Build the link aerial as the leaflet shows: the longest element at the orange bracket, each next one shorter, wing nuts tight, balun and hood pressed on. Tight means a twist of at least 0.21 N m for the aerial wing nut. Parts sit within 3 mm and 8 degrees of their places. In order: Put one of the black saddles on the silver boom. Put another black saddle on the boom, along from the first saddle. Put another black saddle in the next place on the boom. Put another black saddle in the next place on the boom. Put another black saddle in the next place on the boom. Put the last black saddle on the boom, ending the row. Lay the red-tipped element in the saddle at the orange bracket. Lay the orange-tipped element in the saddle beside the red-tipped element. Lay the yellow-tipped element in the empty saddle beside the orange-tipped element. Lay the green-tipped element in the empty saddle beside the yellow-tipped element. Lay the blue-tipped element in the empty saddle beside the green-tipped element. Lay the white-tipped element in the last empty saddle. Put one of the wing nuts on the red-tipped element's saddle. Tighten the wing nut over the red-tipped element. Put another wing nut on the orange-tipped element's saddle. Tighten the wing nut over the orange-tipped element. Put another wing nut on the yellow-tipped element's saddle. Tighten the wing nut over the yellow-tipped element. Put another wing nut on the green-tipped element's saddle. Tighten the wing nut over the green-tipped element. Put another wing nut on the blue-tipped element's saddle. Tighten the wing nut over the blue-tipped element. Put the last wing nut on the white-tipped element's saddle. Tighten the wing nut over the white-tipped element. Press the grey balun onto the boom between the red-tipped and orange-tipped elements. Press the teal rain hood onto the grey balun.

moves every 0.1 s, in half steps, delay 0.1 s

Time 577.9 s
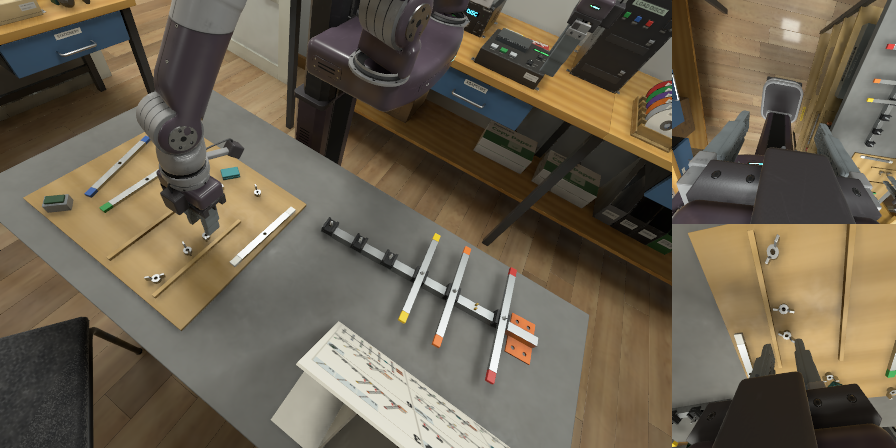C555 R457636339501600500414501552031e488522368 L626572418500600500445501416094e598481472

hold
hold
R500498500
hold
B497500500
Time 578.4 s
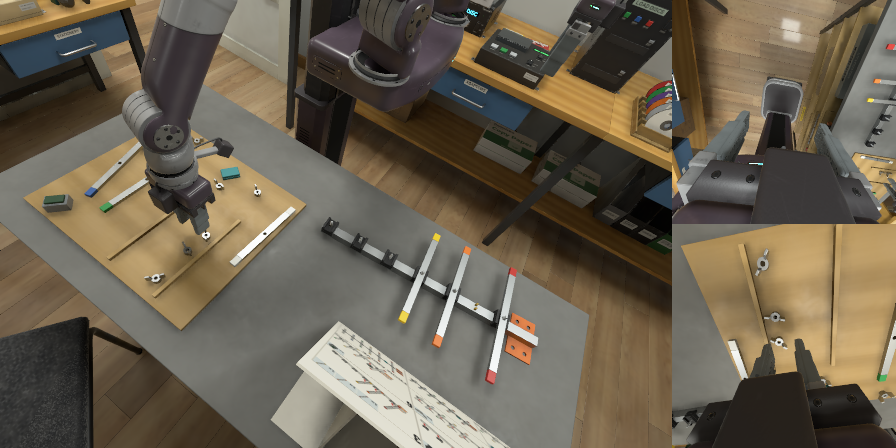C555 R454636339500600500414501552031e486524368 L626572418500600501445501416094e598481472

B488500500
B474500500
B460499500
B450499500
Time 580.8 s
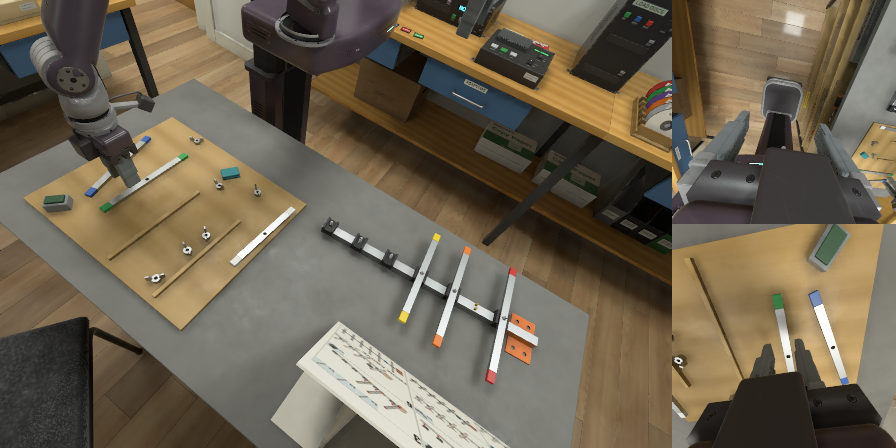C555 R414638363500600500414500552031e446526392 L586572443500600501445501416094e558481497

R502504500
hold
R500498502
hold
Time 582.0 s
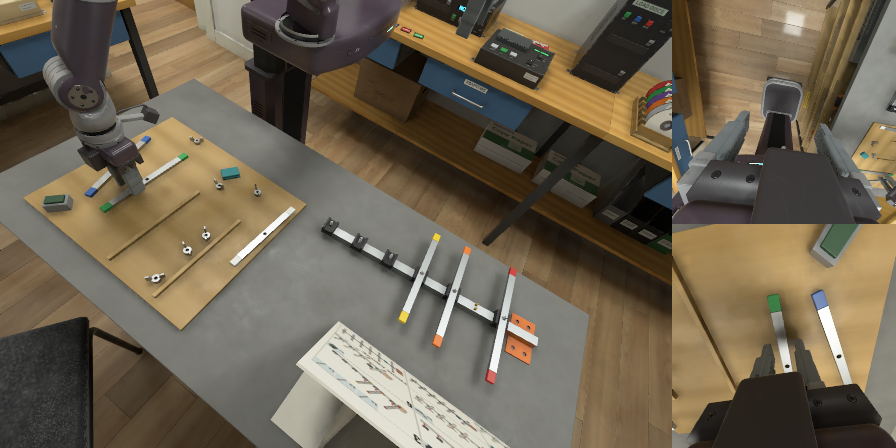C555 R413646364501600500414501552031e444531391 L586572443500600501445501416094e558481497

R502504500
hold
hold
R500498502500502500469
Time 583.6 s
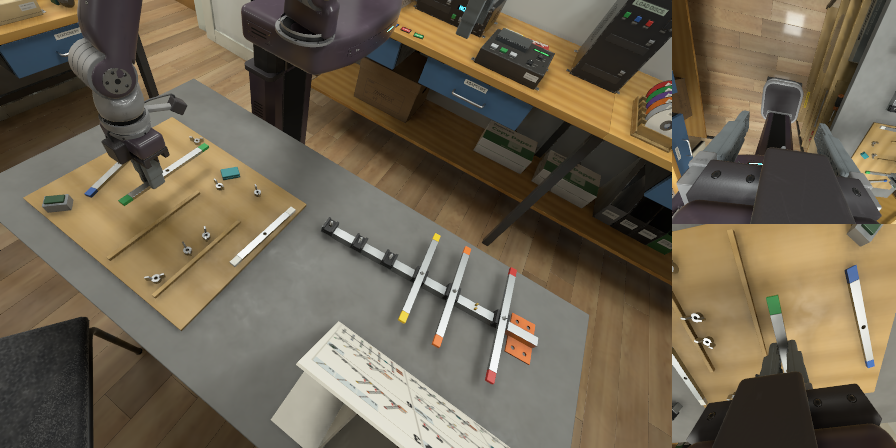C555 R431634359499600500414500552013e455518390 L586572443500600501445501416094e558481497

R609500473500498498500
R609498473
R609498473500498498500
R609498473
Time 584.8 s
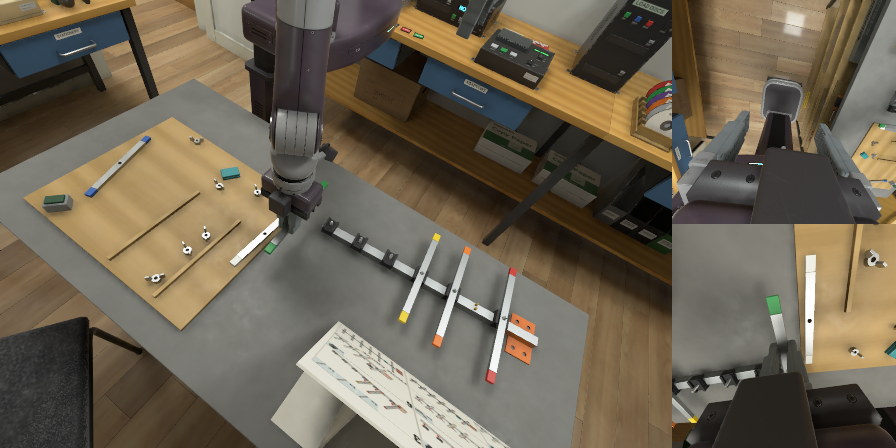C555 R501634340499600500412499548013e498516377 L586572443500600501445501416094e558481497

R609496473
R608496475498498498500
R606496475
R606498475500498496500
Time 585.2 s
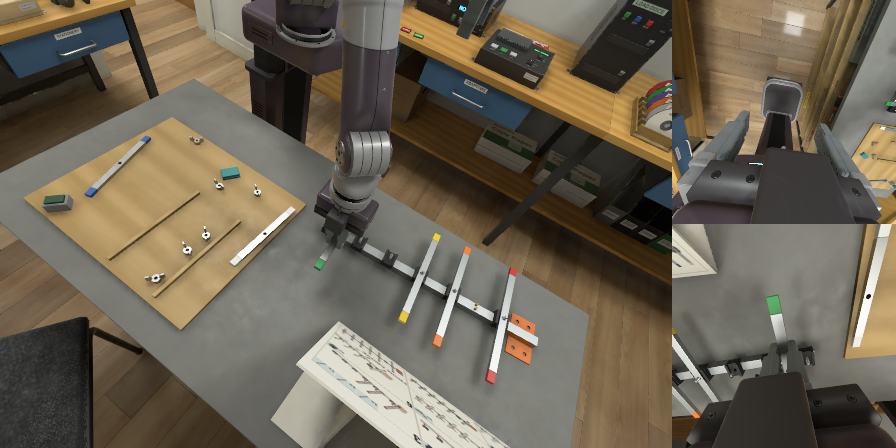C555 R524634334499600500412499547013e512519375 L586572443500600501445501416094e558481497

R598500478
R586502479500498498500
R563506485
R543510492
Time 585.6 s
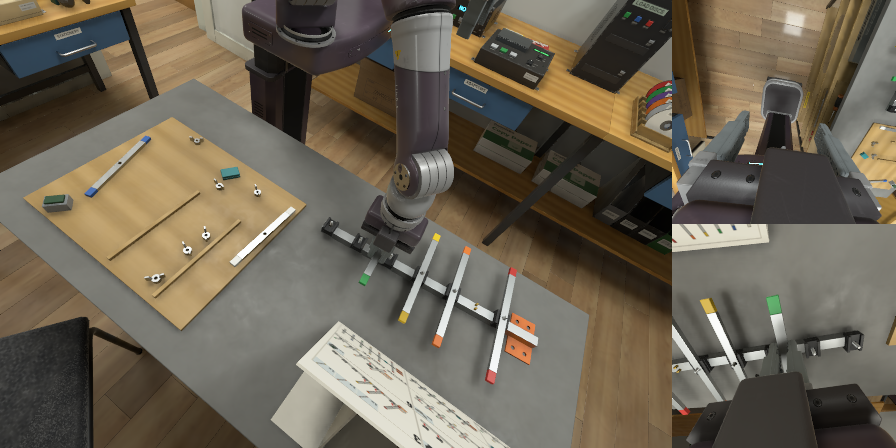C555 R543634329499600501411499546013e523526374 L586572443500600501445501416094e558481497

R522508498498500498500
R506504500
hold
hold
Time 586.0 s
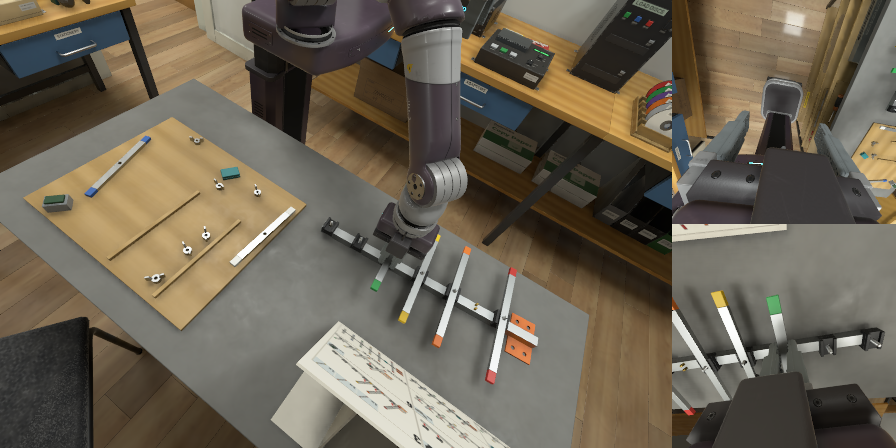C555 R547636328500600500411500546013e526529373 L586572443500600501445501416094e558481497

hold
R500498500
R498500496
R497502494
R497502494500502500500
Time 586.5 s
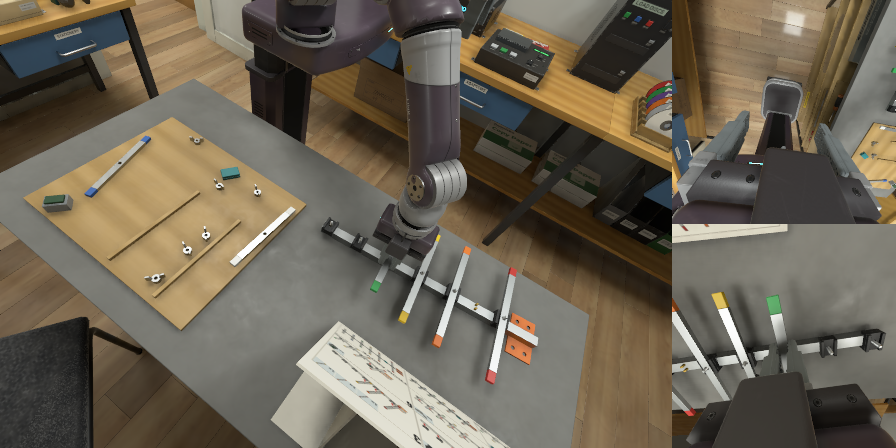C555 R547637327500600500411500546013e526530373 L586572443500600501445501416094e558481497

R498504496
R500506500
R500506502
R500506502
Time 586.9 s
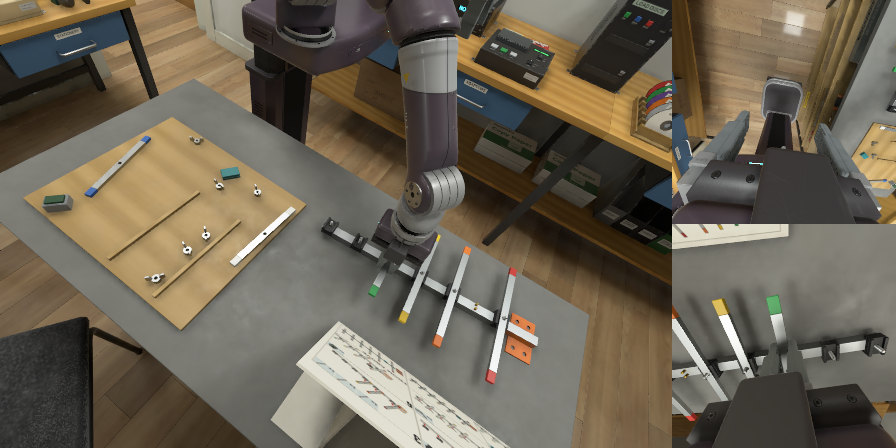C555 R547638325500600500411500546013e526532372 L586572443500600501445501416094e558481497

R500506502
R500506502
R500508504
R500508504
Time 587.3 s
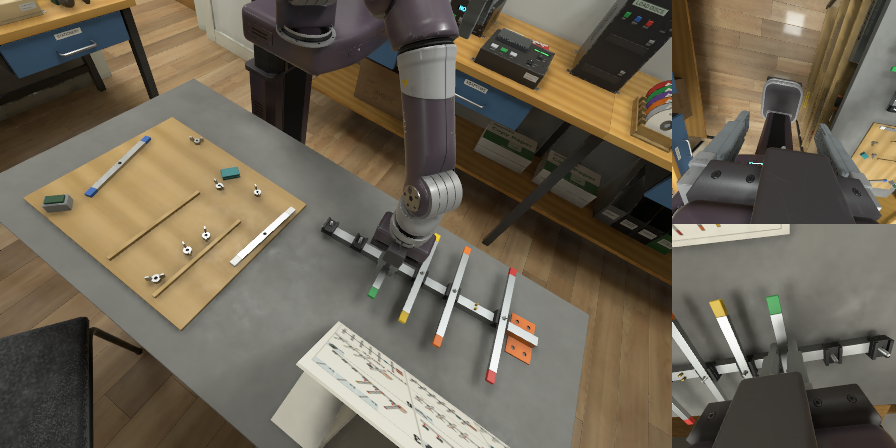C555 R547640325500600500411500546013e526534371 L586572443500600501445501416094e558481497

R500506502
R500506502
R500506502
R500506504
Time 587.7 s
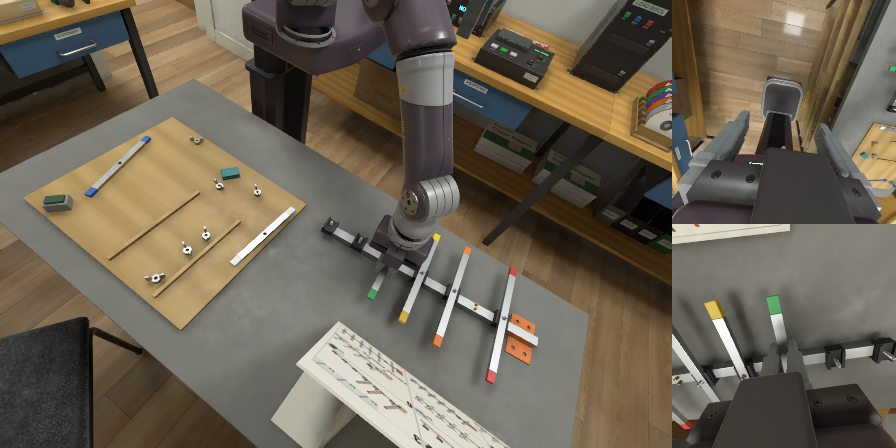C555 R547642325500600500411500546013e527535371 L586572443500600501445501416094e558481497

hold
hold
R498502504500500500515
hold
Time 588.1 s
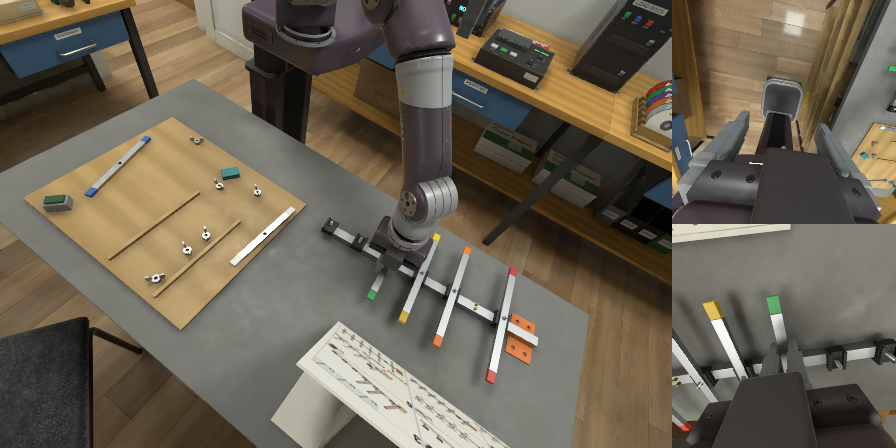C555 R547643325500600500411500546013e527536370 L586572443500600501445501416094e558481497

hold
hold
R500496502
R500482502
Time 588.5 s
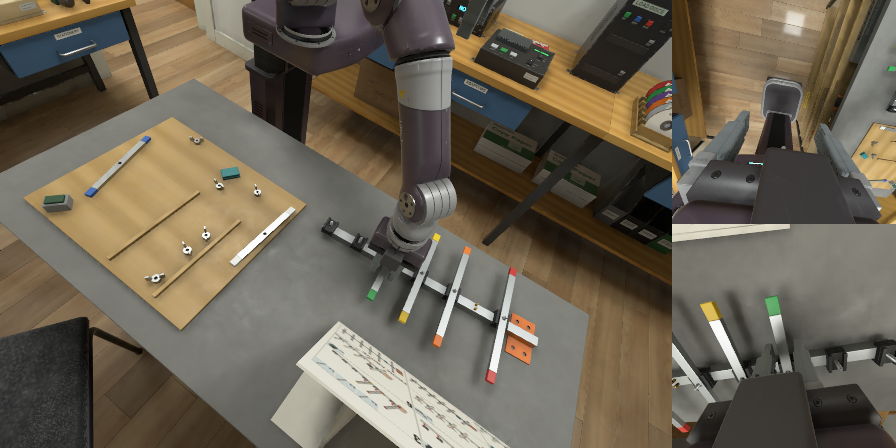C555 R547644325500600500411500546028e527536370 L586572443500600501445501416094e558481497

R498466504
R471464512500500500503
R432472522500498500500
R407482528
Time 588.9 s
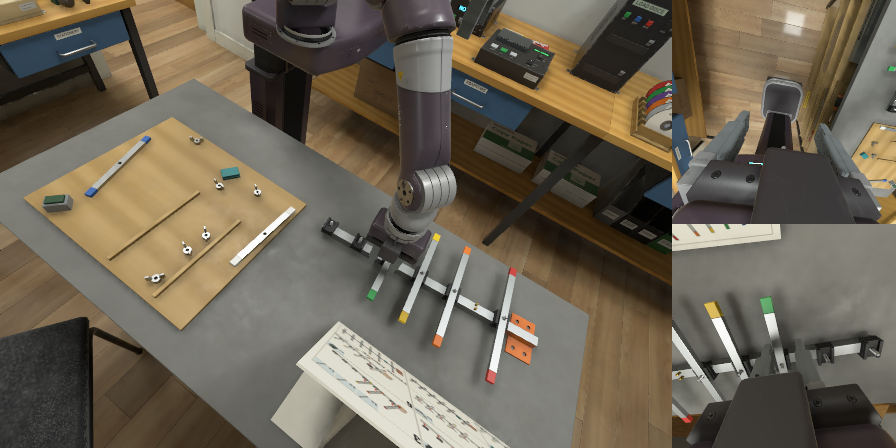C555 R543638327501600500411501546031e525531372 L587572443500600501445501416094e558481497

R397492534500496502500
R393498535500496502500
R393498535500496502500
R393498535500496502500
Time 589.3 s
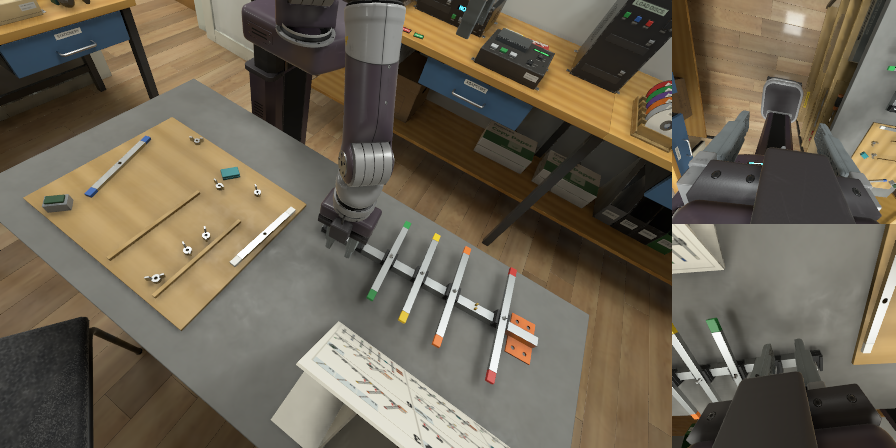C555 R520637334501600499410501544031e513523374 L586572443500600501445501416094e558481497

R393498535500496502500
R393498533502496502500
R393498533502496502500
R393500535500496502500
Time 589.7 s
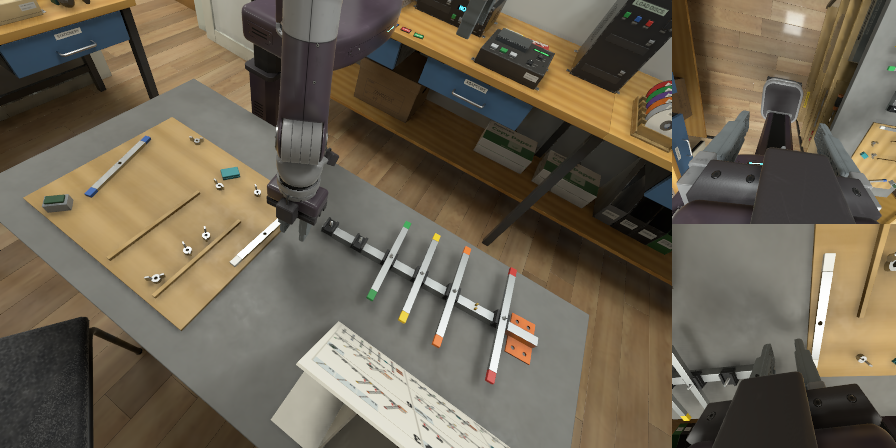C555 R498636341501600500409501541031e499518376 L586572443500600501445501416094e558481496

R393500535500494502500
R393498535
R391498535500496502500
R391498535500496502500
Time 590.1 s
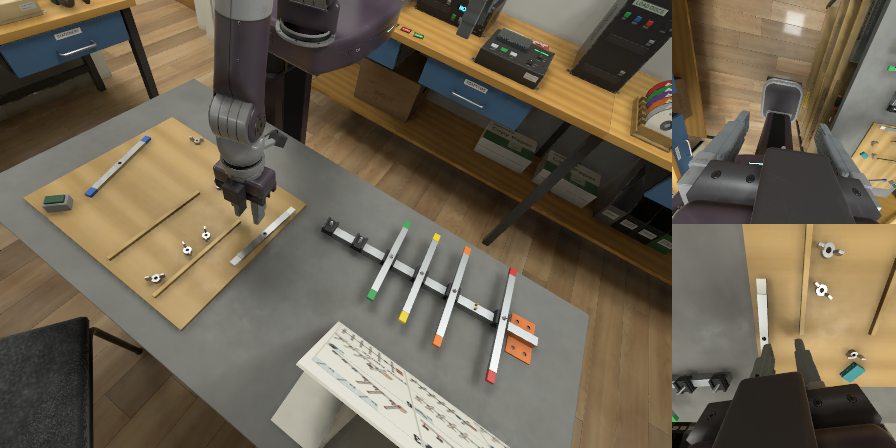C555 R475636348501600500407501537031e484516379 L586572443500600501445501416094e558481496

R393498535500496502500
R393498533500496504500
R391498533502494504500
R393498535502494502500
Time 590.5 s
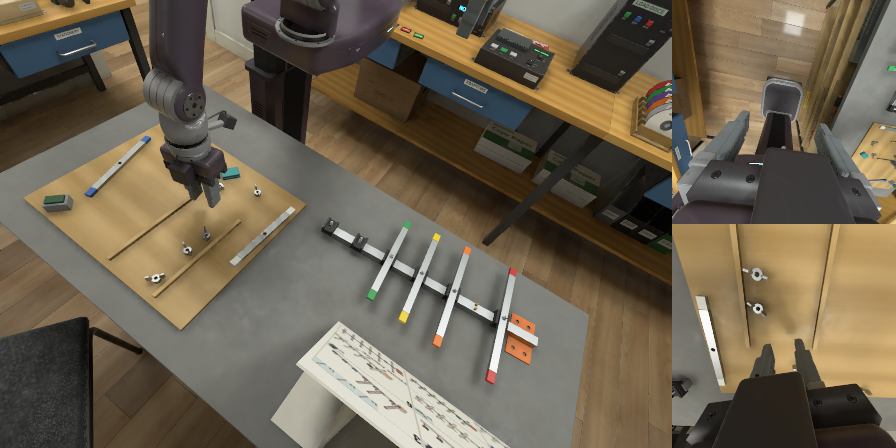C555 R452636355501600499406501534031e469517384 L586572443500600501445501416094e558481496

R393498535500496502500
R393498535500496502500
R393498535500496502500
R393500535502496502500
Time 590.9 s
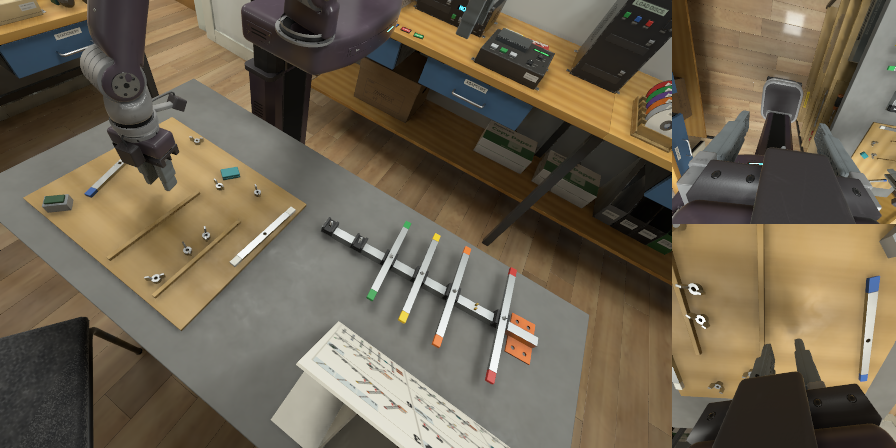C555 R429636363501600500405502531031e455519390 L586572443500600500445501416094e558481496

R393500533502496504500
R401500532500496504500
R411502531500496502500
R432508522
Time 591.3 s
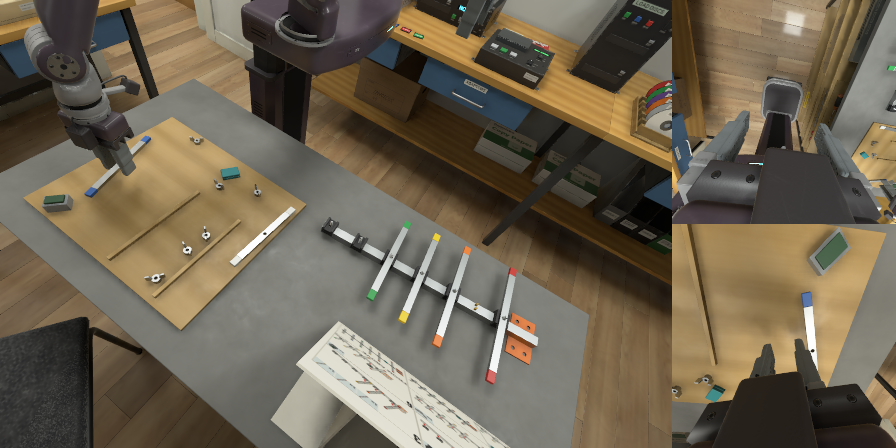C555 R409637369501600500404501528031e443524396 L586572443500600500445501416094e558481497

R453514514
R475514508
R492508503
hold
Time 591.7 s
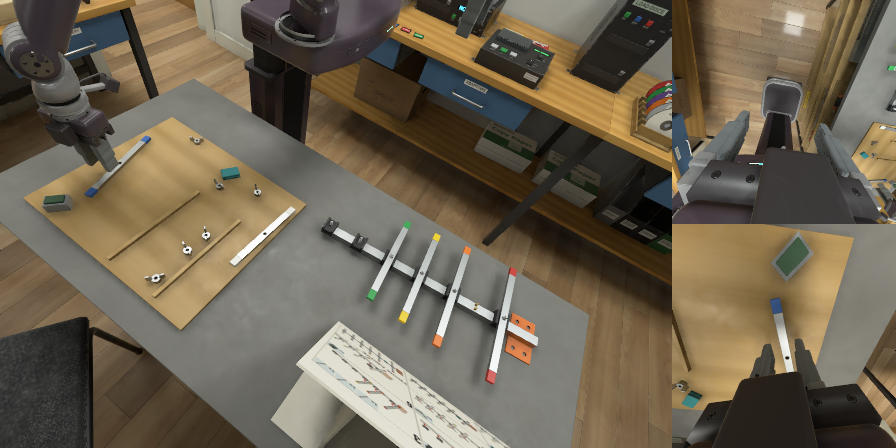C555 R398640373501600500404501527031e437530398 L586572443500600500445501416094e558481497

hold
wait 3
R504498500
hold
hold
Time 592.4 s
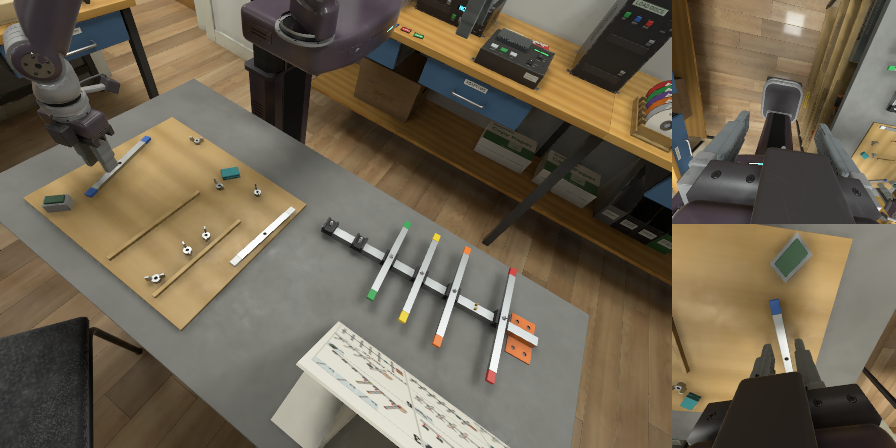C555 R398640372500600500404500527031e437530398 L586572443500600501445501416094e558481497

R502518502
R504536500
R504534500
R502520500
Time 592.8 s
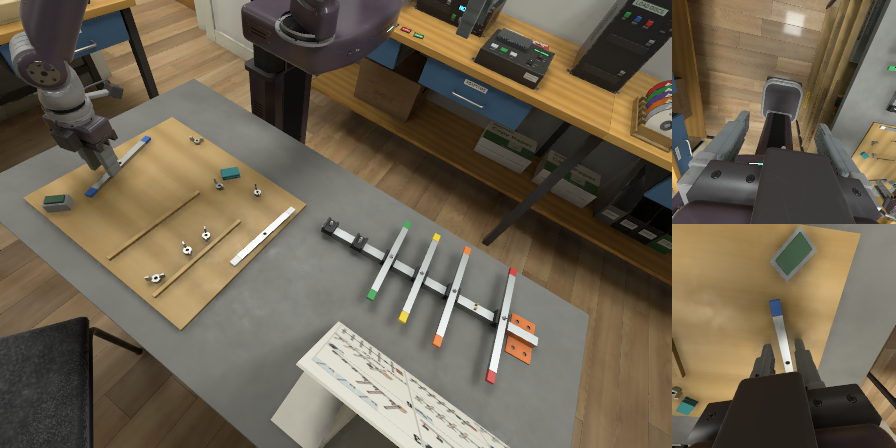C555 R399644373500600500404500527031e437534397 L586572443500600500445501416094e558481497

R502510502
R502504502
hold
hold
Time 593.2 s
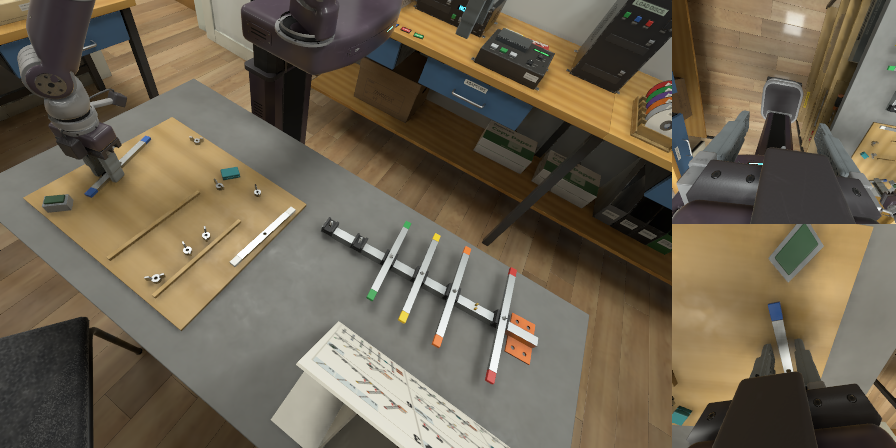C555 R399648372500600500404500527031e436536397 L586572443500600500445501416094e558481497

R502498500500500500469
hold
hold
R502498502
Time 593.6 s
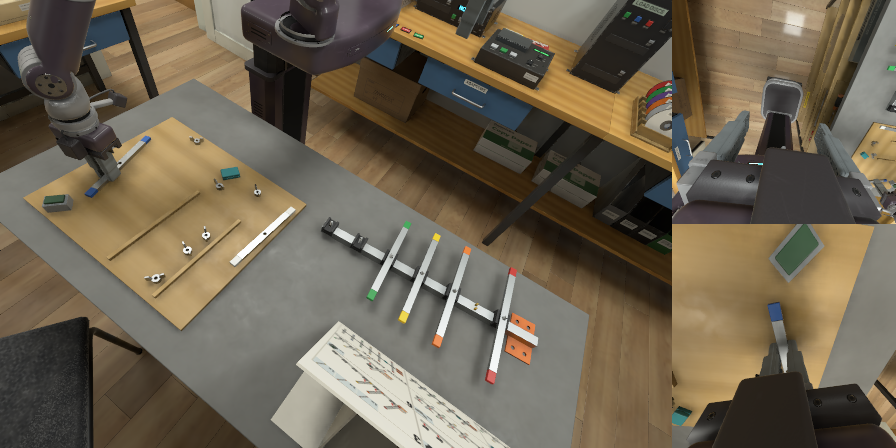C555 R399648372500600500404500527013e436536397 L586572443500600501445501416094e558481497

R502494502
R502480502
R506460500
R525444494
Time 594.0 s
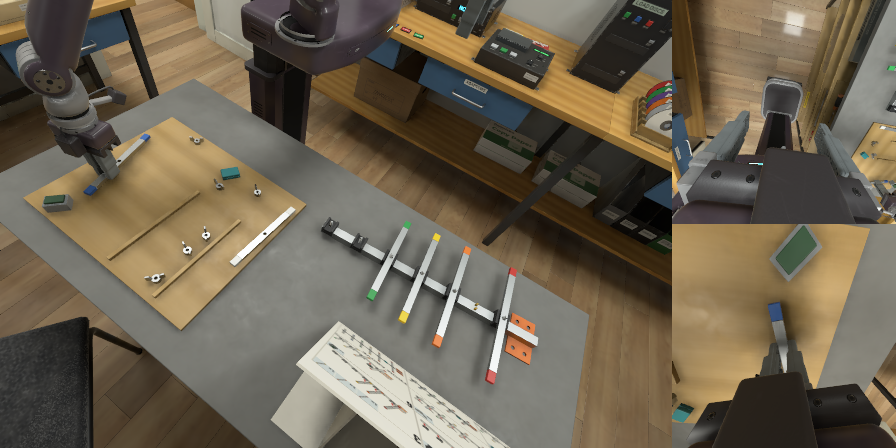C555 R399645372500600500404500527013e436535397 L586572443500600501445501416094e558481497

R549440488500502500500
R576456480
R596478474500504498500
R605492473500506498500
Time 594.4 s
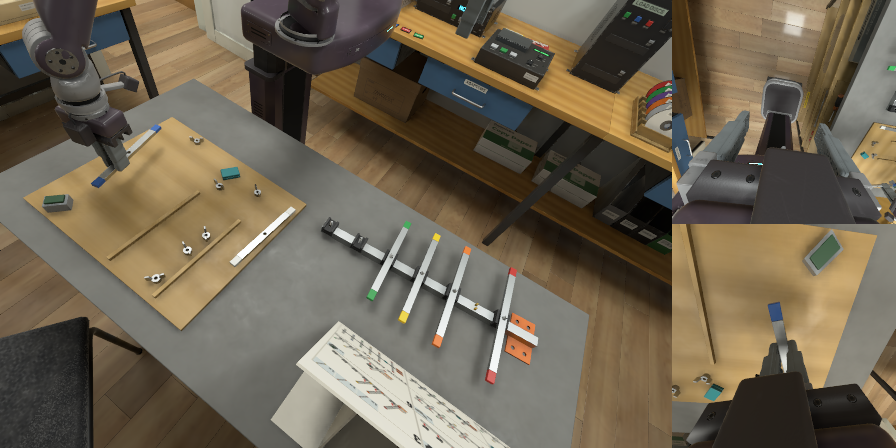C555 R411635369499600499404499528013e444523396 L586572443500600501445501416094e558481497

R607496471500506498500
R609498471500504498500
R607500473500504498500
R607498471500506498500
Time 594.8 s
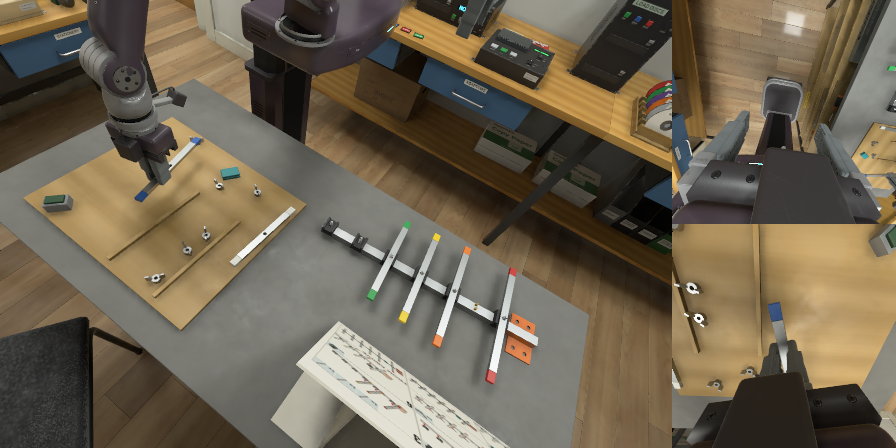C555 R431634363499600500405499532013e456517391 L586572443500600501445501416094e558481496

R609498471500506498500
R607500473500504498500
R607500473498504498500
R607498471498506498500
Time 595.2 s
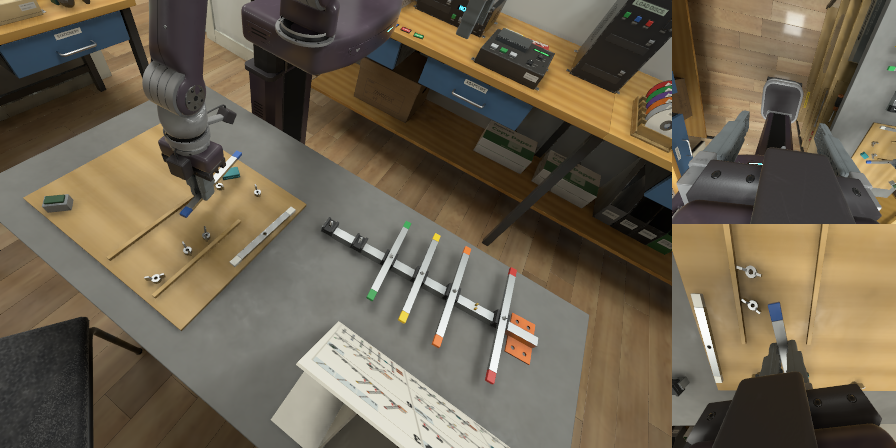C555 R456634356499600500407499536013e469515385 L586572443500600501445501416094e558481497

R607498471
R609498473500504496500
R607498473500506496500
R607498471500506498500
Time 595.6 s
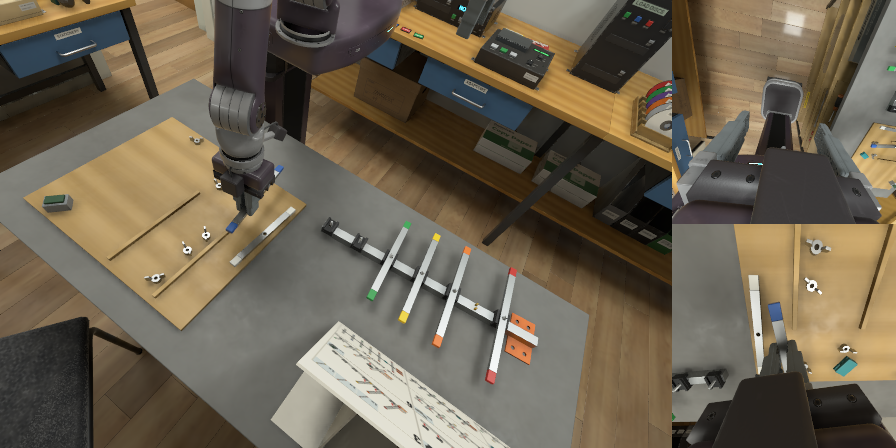C555 R479634349499600500408499539013e484514381 L586572443500600501445501416094e558481497

R609498471498506498500
R607498473
R607498473500504496500
R607498473500506498500
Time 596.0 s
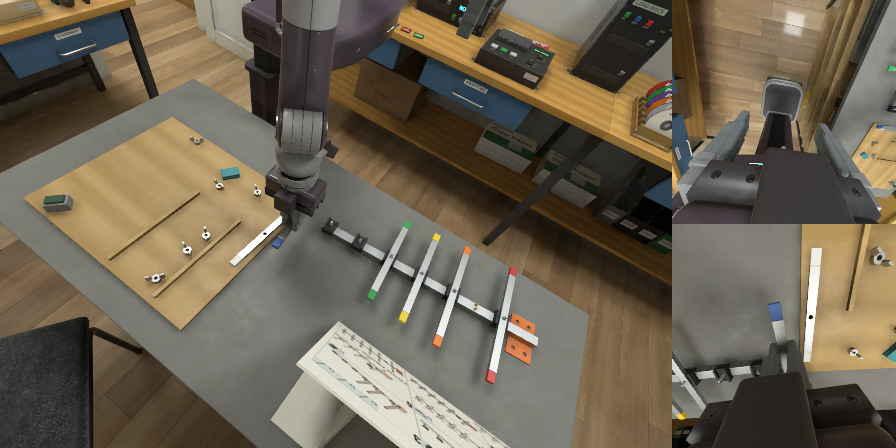C555 R499634343499600500409499542013e499516378 L586572443500600501445501416094e558481497

R607498473498506498500
R596500476
R584502479500502498500
R564506483
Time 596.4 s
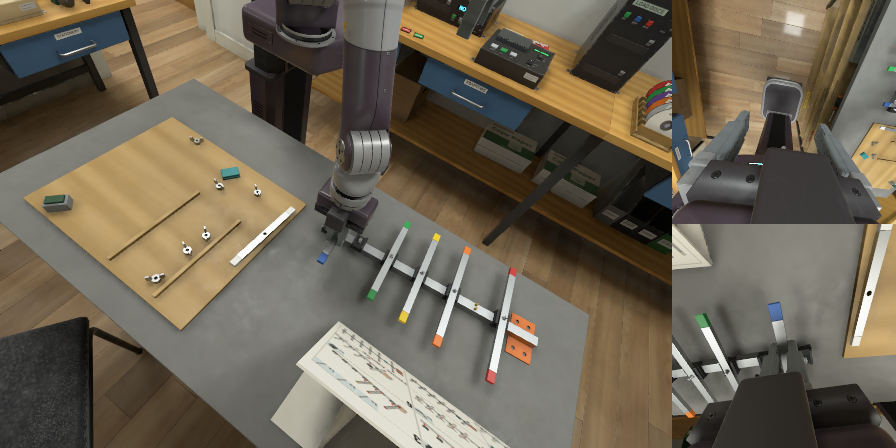C555 R523635336499600500411499545013e512519376 L587572443500600501445501416094e558481497

R543510490
R520508496
R506504500
hold
